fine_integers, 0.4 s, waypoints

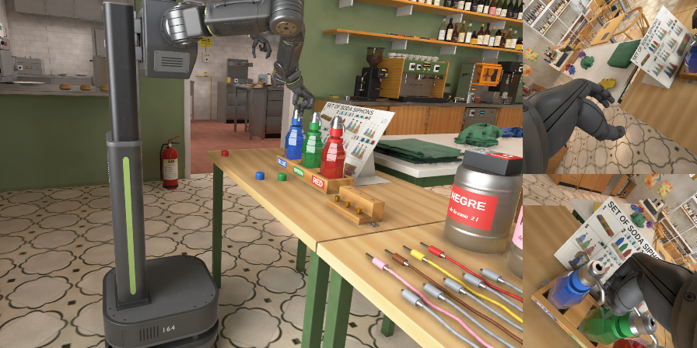R 536 -142 982, 1 0 -100, 99 17 1, 0, tips 17 37 67, 14 42 105, 5 36 62, -9 34 56, -19 32 50. L 543 300 1205, 0 -1 -100, -90 44 0, 44, tips 13 -11 104, 20 -68 106, 6 -67 105, -9 -34 56, -18 -33 50. Base. Camera -160 -1330 1123, 40 88 -28, 92 -40 5
53551,-14177,98179,20196,23997,114,0,1731,3745,6727,1415,4183,10511,472,3627,6215,-856,3393,5561,-1861,3245,5020,54321,29971,120461,16559,-26648,90,4426,1291,-1065,10433,2034,-6755,10554,553,-6746,10533,-872,-3359,5554,-1817,-3278,4980,0,0,0

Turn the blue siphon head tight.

50632,-9512,98015,20208,24021,30,0,1792,3729,6806,1380,4140,10499,470,3627,6206,-826,3361,5600,-1872,3273,4993,54321,29988,120459,16569,-26655,83,4428,1336,-1034,10428,2030,-6799,10555,550,-6752,10530,-877,-3350,5543,-1774,-3287,4914,-3,-2,1
